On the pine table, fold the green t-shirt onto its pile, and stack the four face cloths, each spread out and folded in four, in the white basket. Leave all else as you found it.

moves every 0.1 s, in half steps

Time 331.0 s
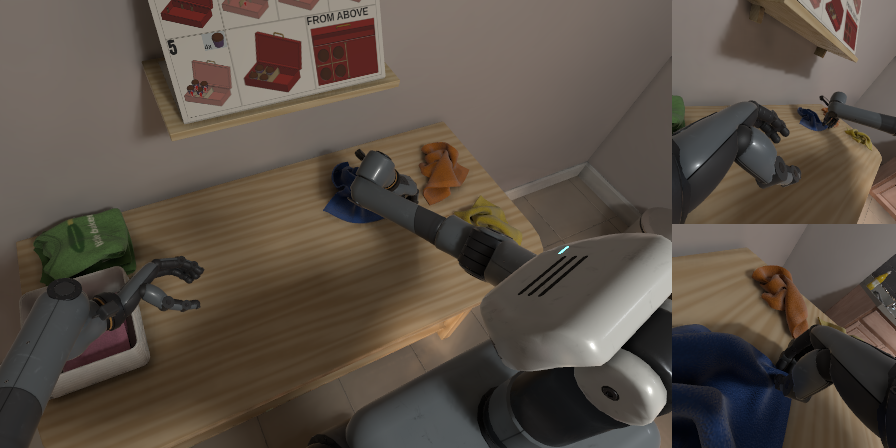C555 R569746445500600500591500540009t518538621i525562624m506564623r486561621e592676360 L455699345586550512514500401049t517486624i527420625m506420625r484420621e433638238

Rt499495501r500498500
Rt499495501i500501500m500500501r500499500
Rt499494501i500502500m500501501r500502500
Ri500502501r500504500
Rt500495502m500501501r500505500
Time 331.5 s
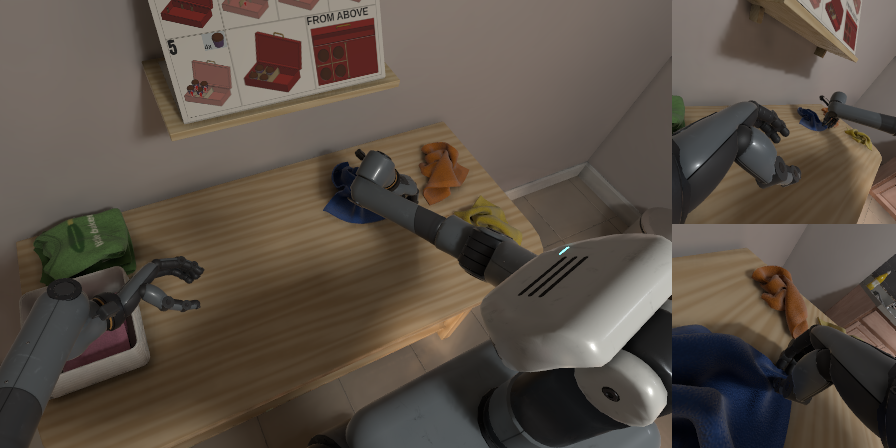C555 R569746445500600500591500540014t517533622i525564624m506563624r486562621e592676360 L455699345586550512514500401049t517486624i527420625m506420625r484420621e433638238

Rt500497501i500502500r500499500
Rt501506499i500496499m500499500r500496500
Rt501515496i499491498m500496499
Rt502518494i499489497m500495498
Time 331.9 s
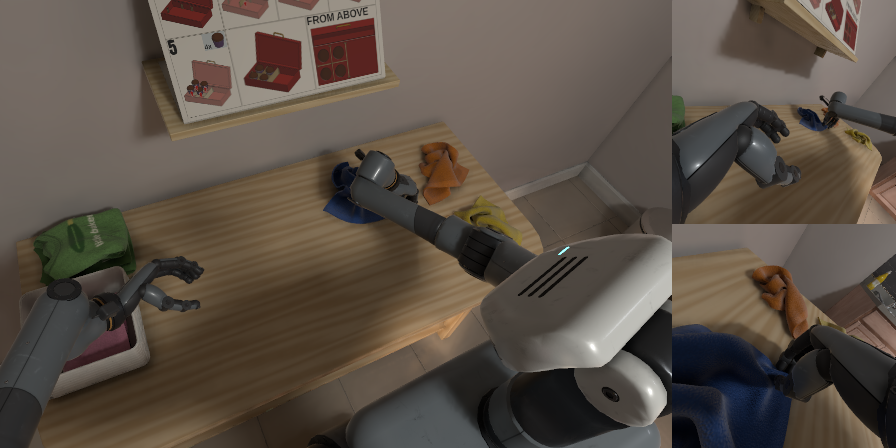C555 R568746445500600500591500541005t517540621i525560624m506562623r486559621e592676360 L455699345586550512514500401049t517486624i527420625m506420625r484420621e433638238

Rt502521492i499488496m500493498r500498500
Rt502516493r500498500
Rt503520491i499487495m500493498
Rr500498500
Rt504524487i499483493m500492497
Rt504525487m500492497
Rt504526486i499482492m500491497r500499500
hold
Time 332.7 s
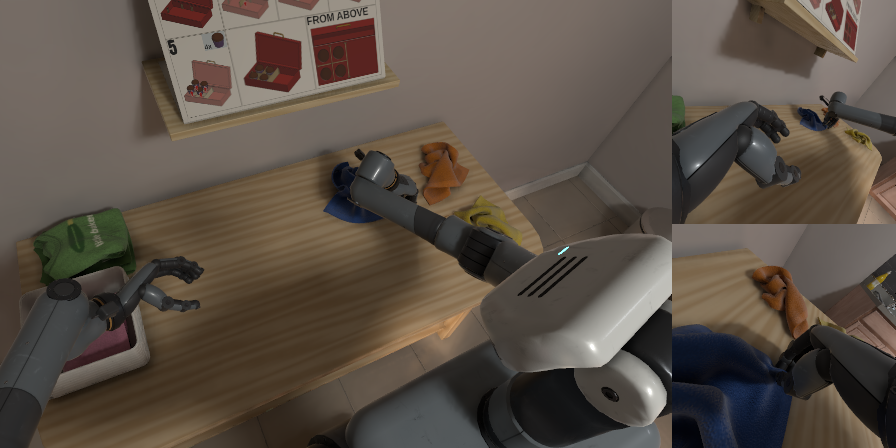C555 R568746445500600500591500541000t517543621i525559624m506558623r487556621e592676360 L455699345586550512514500401049t517486624i527420625m506420625r484420621e433638238

R502508499t504526486i498481493m500491497r500499500
Rr500499500
Rt504527486r500499500
Rt504528485i498481491m500490496r500498500
R500508500
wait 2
R502498499
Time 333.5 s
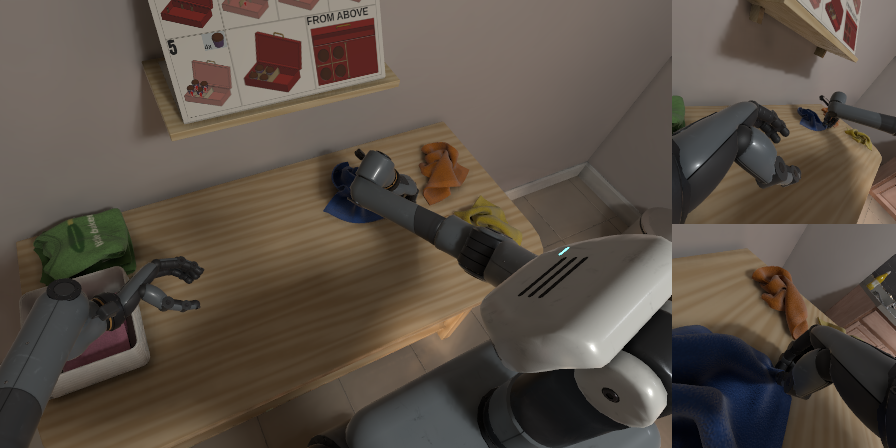C555 R568746445500600500591500540000t517543621i525558624m506558623r487554621e592675360 L455699345586550512514500401049t517486624i527420625m506420625r484420621e433638238

R501494497
R502488495500498500500
R502480495501496502500
R502474495
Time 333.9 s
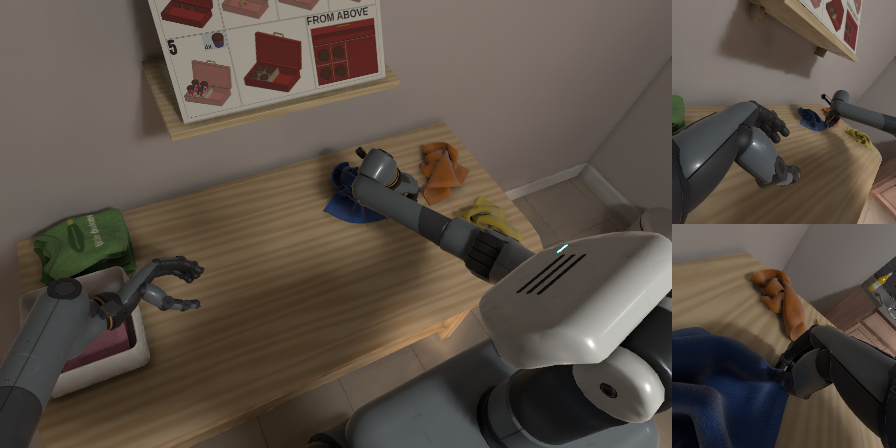C555 R569742444500600500591500542000t517543621i525558624m506557623r487554621e596677360 L455699345586550512514500401049t517486624i527420625m506420625r484420621e433638238

R501472493500496500500
R499470494
R499470494500496500500
R501468493498494501500
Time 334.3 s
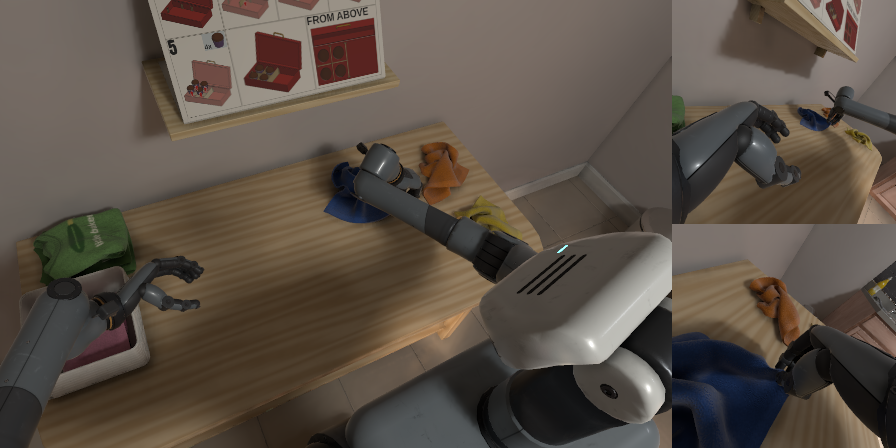C555 R568736443500600500589500545000t517543621i525558624m506557623r487554621e600677360 L455699345586550512514500401049t517486624i527420625m506420625r484420621e433638238

R501466490498494501500
R500464488500494500500
R499464487499492498500
R497462483499488498500
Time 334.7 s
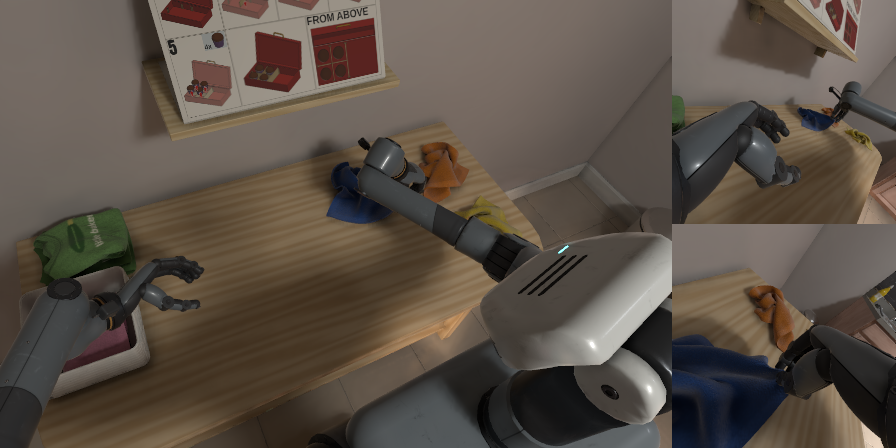C555 R568728440500600500587500550000t517543621i525558624m506557623r487554621e605678359 L455699345586550512514500401049t517486624i527420625m506420625r484420621e433638238

R495460480500486500500
R496454477500486500500
R494452473500484500500e531496498
R493452472498482501500
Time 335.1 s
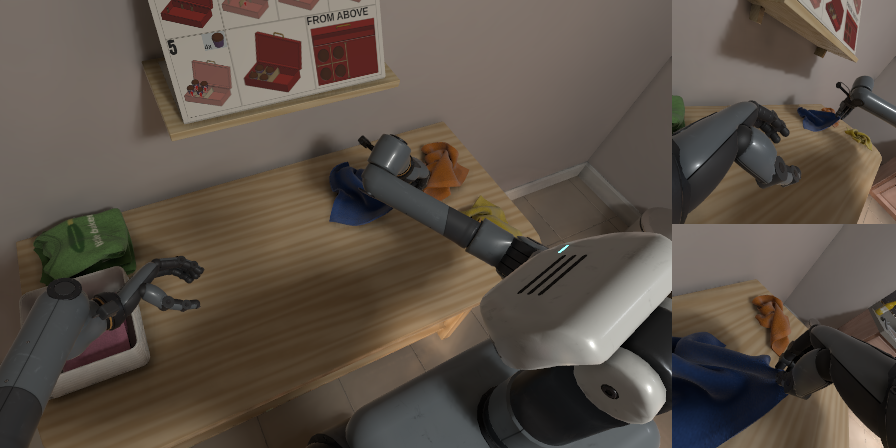C555 R567718435500600501580500560000t517543621i525558624m506557623r487554621e612678358 L455699345586550512514500401049t517486624i527420625m506420625r484420621e433638238

R492452470498480501500
R490450471500480500500
R489450469500480500500
R488452470498480501500
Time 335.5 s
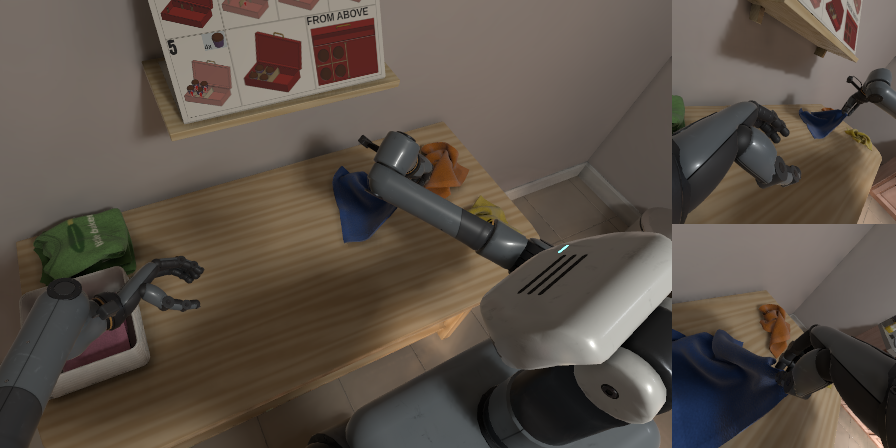C555 R565707429499600500570500571000t517543621i525558624m506557623r487554621e618678357 L455699345586550512514500401049t517486624i527420625m506420625r484420621e433638238

R488452470497478499500
R486452471499478498500
R485452469500478500500e516490505
R481450467500476500500t504528485e515488506
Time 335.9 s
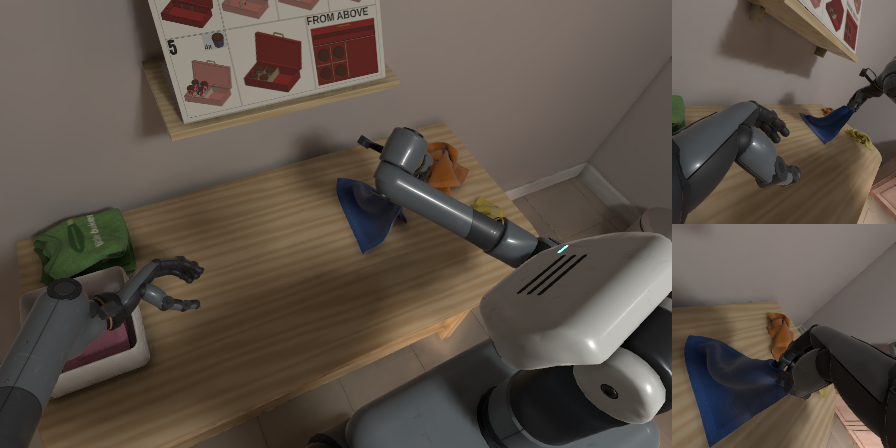C555 R561697422500600500558500582000t517543621i525558624m506557623r487554621e621676357 L455700345586550512514500401049t517486624i527420625m506420625r484420621e433638238

R478448464502476499500e508490507
R474448462502474499500e504490507
R473448460502474499500i498480491e512474516
R471446461502472499500r500499500e519458526
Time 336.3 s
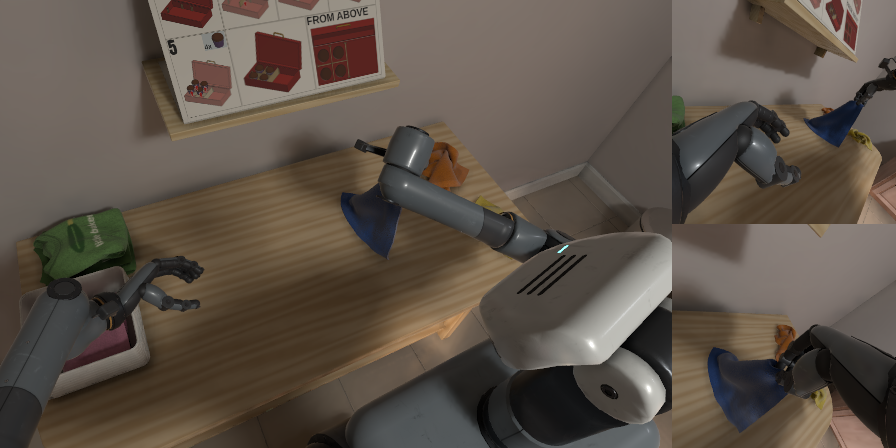C555 R555685414501600502540498591000t518544621i525558624m506557623r487553621e623673359 L455699345586550512514500401049t517486624i527420625m506420625r484420621e433638238

R471448461500472500500e518456527
R468452460500472500500e508462523
R467454459502472499500e501468518
R467456461502472499500e498470517
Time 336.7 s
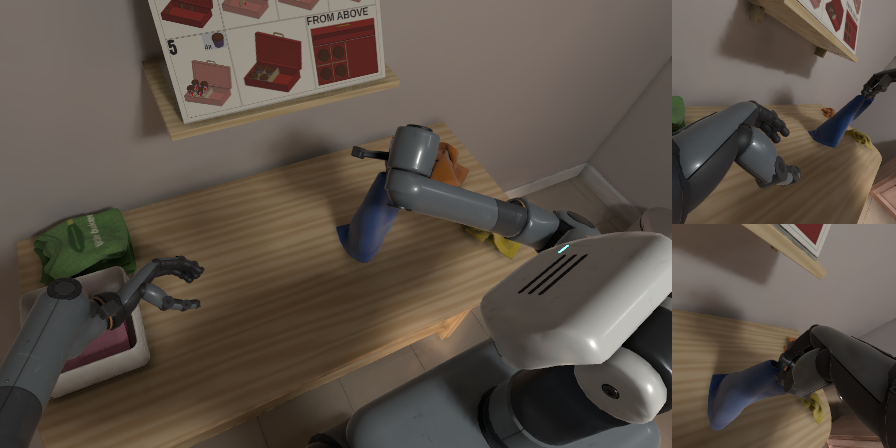C555 R548675405501600504520496598000t518544621i525559624m506557623r487553621e626664364 L455699346586550512514500401049t517486624i527420625m506420625r484420621e433638238

R466458464502472499500e501460522
R465464467501472502500e504454523
R465470467501474502500e500458521
R465474467500474500500m500491496e490474515
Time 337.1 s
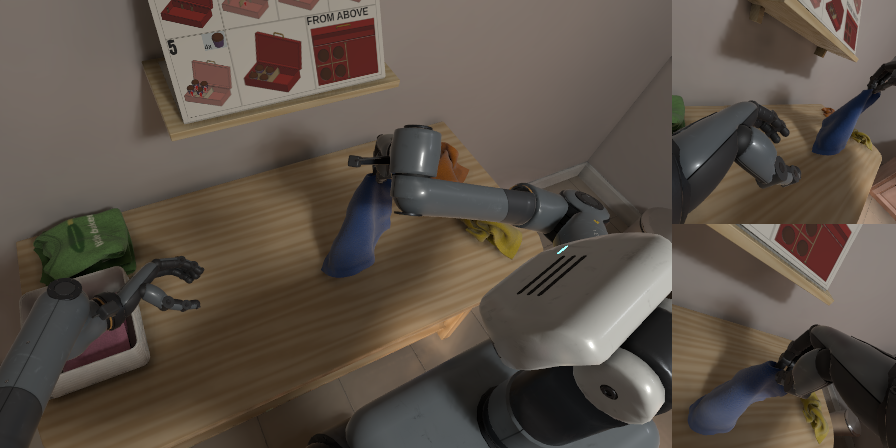C555 R541667398500600505500495600000t518544621i525559624m506557623r487553621e626656369 L455699345586550512514500401049t517486624i527420625m506420625r484420621e433638238

R464476470500472500500e487488510
R460476470501470502500
R457478469501470502500
R456478467501470502500
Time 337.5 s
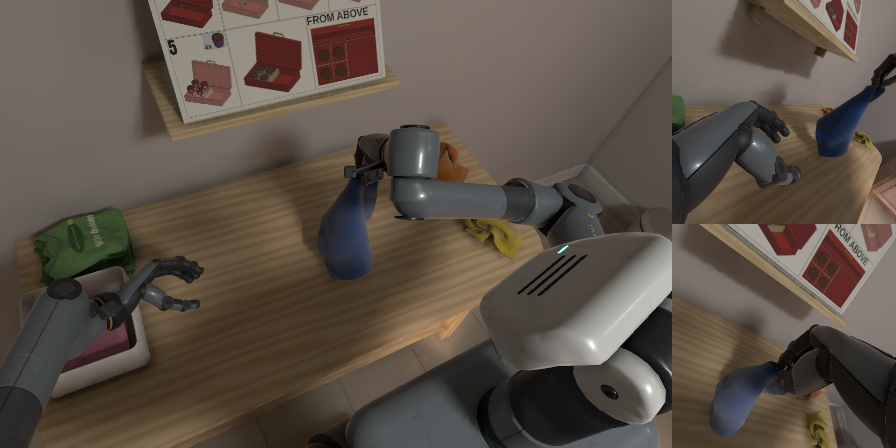C555 R532663391499600506478494597000t518544621i525559624m506556623r487553621e622653371 L455699345586550512514500401049t517486624i527420625m506420625r484420621e433638238

R453480467500470500500
R453480467500470500500
R454482468501470502500
R457484469501472502500
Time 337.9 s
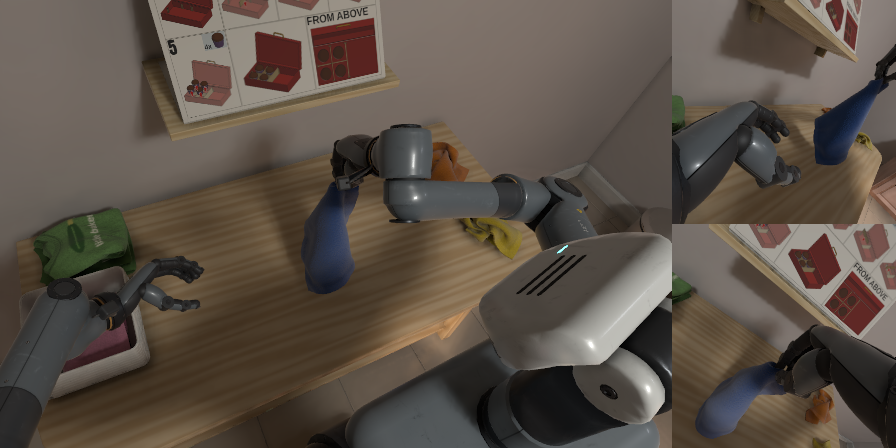C555 R522658385497600506457493590000t518544621i525559624m506556623r487553621e615653373 L455699345586550512514500401049t517486624i527420625m506420625r484420621e433638238

R457484469501472502500
R461486472501474502500
R463486475501476502500e481492506
R467488478500478500500e481490506
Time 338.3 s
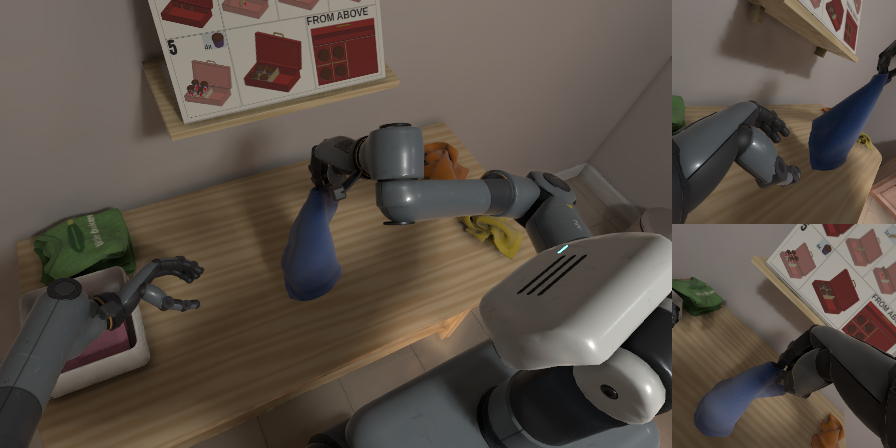C555 R513655379496600506441492580000t518544621i525559624m506556623r487553621e610651374 L455699345586550512514500401049t517486624i527420625m506420625r484420621e433638238

R470490480500480500500e482492505
R477492483501484502500
R483492487501488502500
R492496493
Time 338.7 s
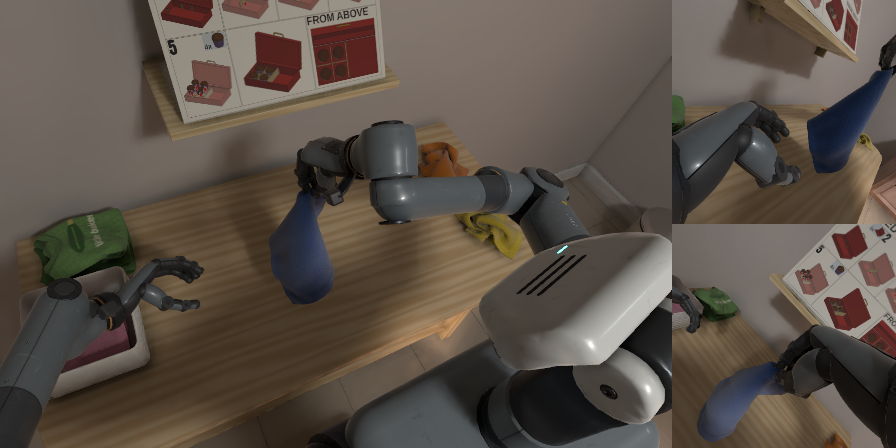C555 R508654375495600507433492573000t518544621i525559624m506556623r487553621e606650375 L455699345586550512514500401049t517486624i527420625m506420625r484420621e433638238

R496498498498498501500
R500500500
hold
hold
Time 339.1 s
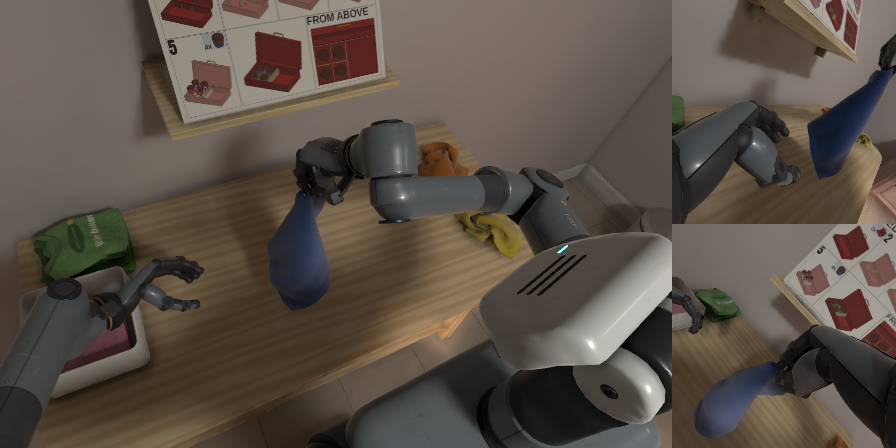C555 R508654375494600506432492573000t518544621i525559624m506556623r487553621e606650375 L455699345586550512514500401049t517486624i527420625m506420625r484420621e433638238

hold
hold
hold
hold
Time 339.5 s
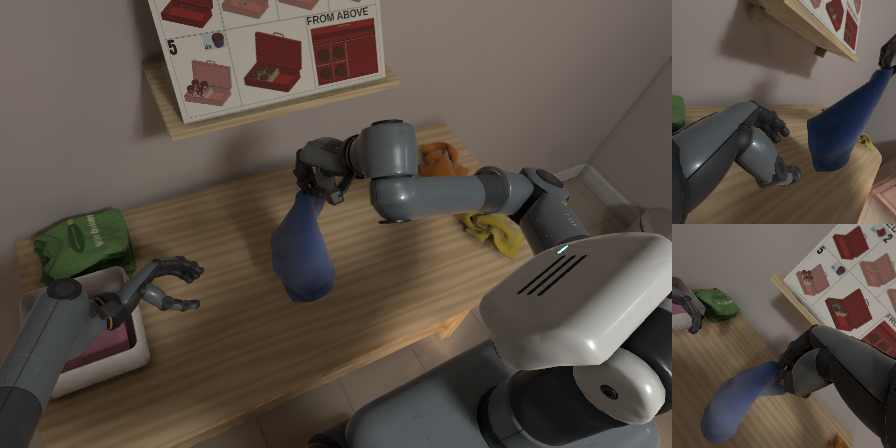C555 R508654375494600506433492573000t518544621i525559624m506556623r487553621e606650375 L455699345586550512514500401049t517486624i527420625m506420625r484420621e433638238

hold
hold
hold
hold
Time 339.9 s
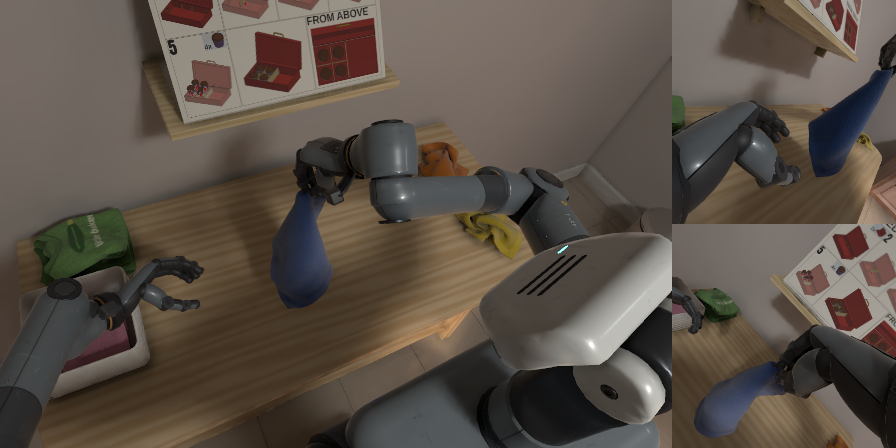C555 R508654375494600506433492573000t518544621i525559624m506556623r487553621e606650375 L455699345586550512514500401049t517486624i527420625m506420625r484420621e433638238

hold
hold
hold
hold
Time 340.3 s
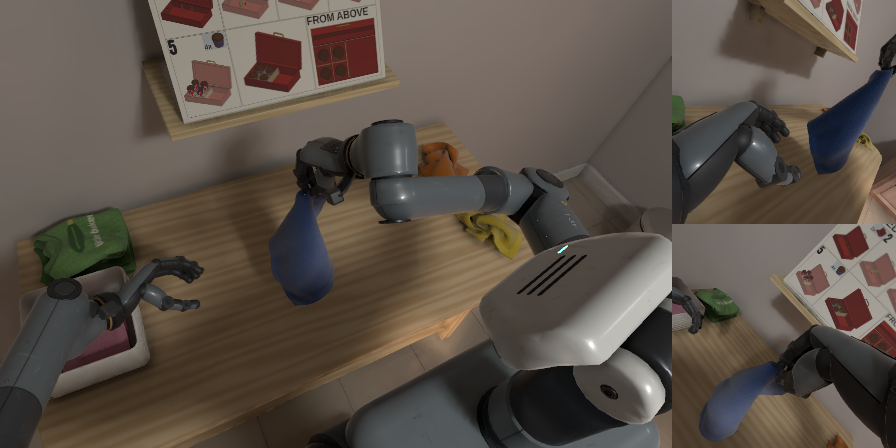C555 R508654375494600506433492573000t518544621i525559624m506556623r487553621e606650375 L455699345586550512514500401049t517486624i527420625m506420625r484420621e433638238

R500498500500494500500
R500498500500490500500
R500500500500486500500
R500500500500484500500
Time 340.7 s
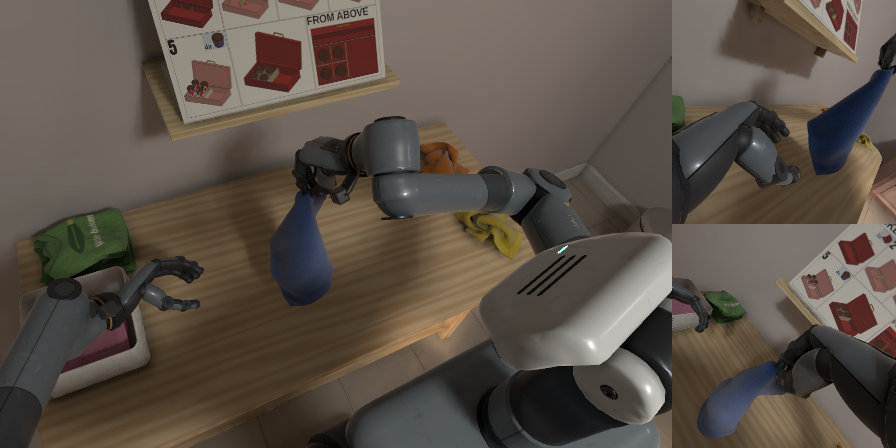C555 R508654375494600505427492568000t518544621i525559624m506556623r487553621e607650375 L455699345586550512514500401049t517486624i527420625m506420625r484420621e433638238

R503498501500482500500
R502498499500478500500
R500498500501476502500
R500500500498476501500
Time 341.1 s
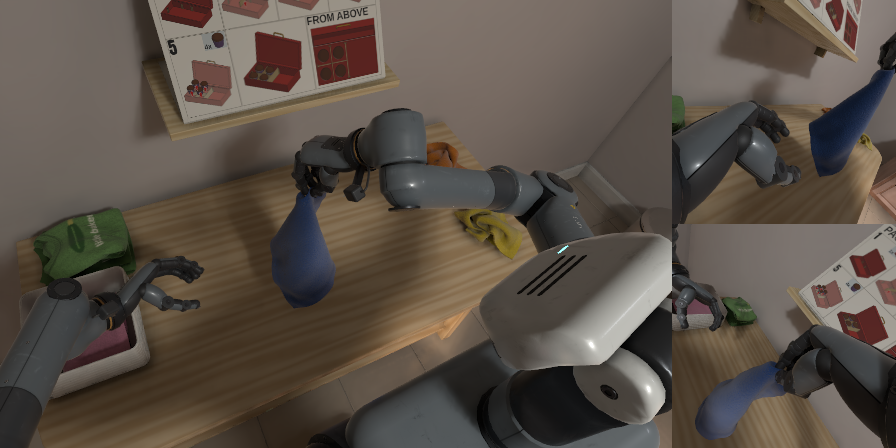C555 R508654375493600505417491555000t518544621i525559624m506556623r487553621e610651374 L455699345586550512514500401049t517486624i527420625m506420625r484420621e433638238

R500500500498476501500
R500498500500474500500
R501498502500472500500
R500498500500472500500
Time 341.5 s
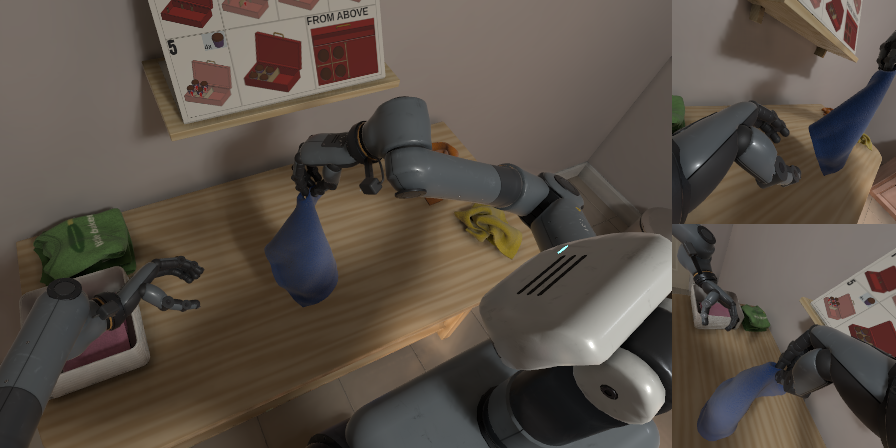C555 R508653376492600503408492537000t518544621i525559624m506556623r487553621e613651374 L455699345586550512514500401049t517486624i527420625m506420625r484420621e433638238

R500500500500472500500
R500498500500470500500
R500498500498470501500
R502498499498470501500
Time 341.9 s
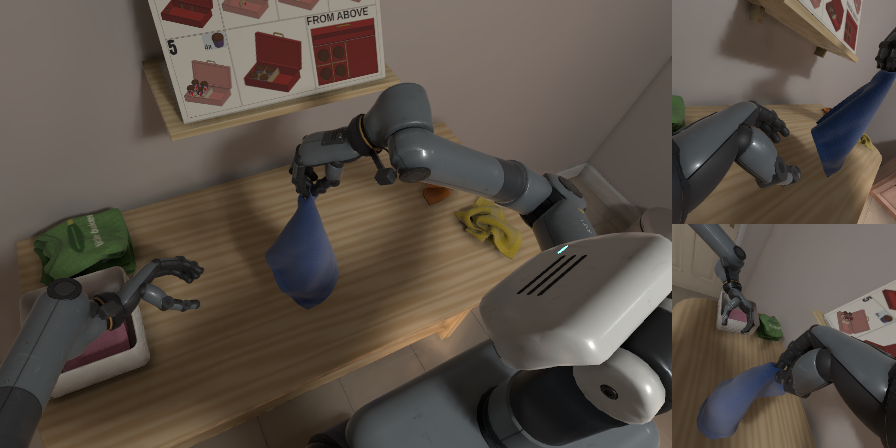C555 R508653375491600501402491516000t518544621i525559624m506556623r487553621e614652374 L455699345586550512514500401049t517486624i527420625m506420625r484420621e433638238

R502500499500472500500
R501498502500472500500
R500498500500472500500
R500498500500474500500
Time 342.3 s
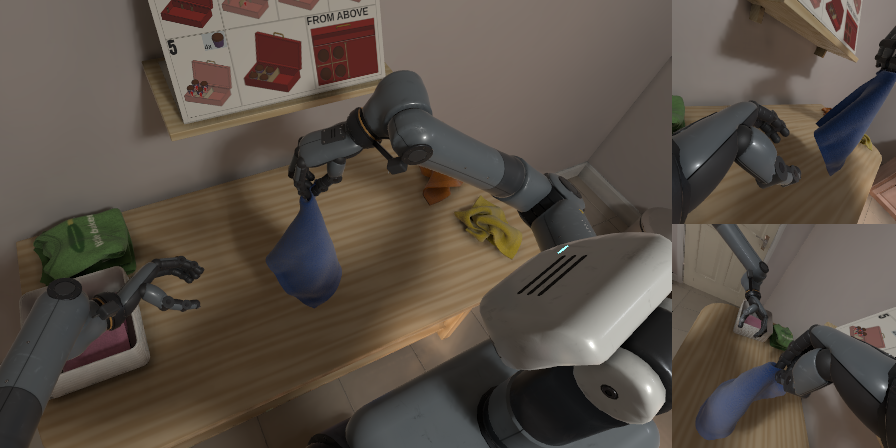C555 R508653375491600500400491495000t519544621i525559624m506556623r487553621e614652374 L455699345586550512514500401049t517486624i527420625m506420625r484420621e433638238

R500500500500476500500
R500498500498476501500
R501498502498478501500
R501498502500480500500
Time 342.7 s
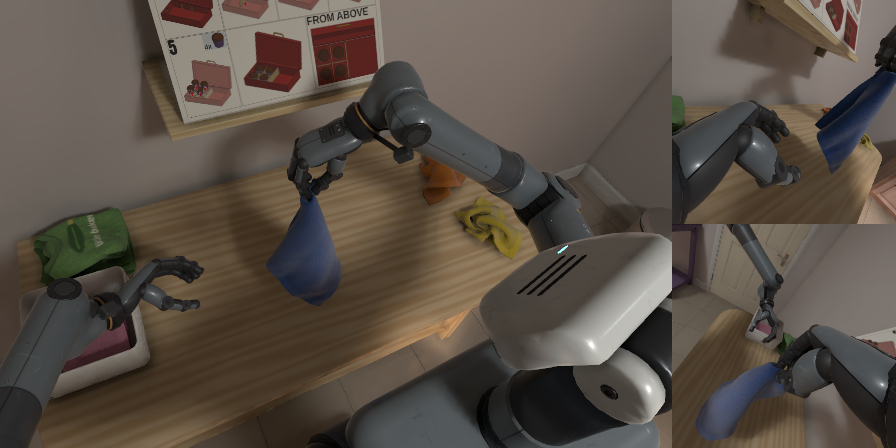C555 R508653376491600498403491478000t519544621i525559624m506556623r487553621e612652374 L455699345586550512514500401049t517486624i527420625m506420625r484420621e433638238

R500498500500482500500
R499498498500484500500
R500500500500486500500
R500500500500490500500
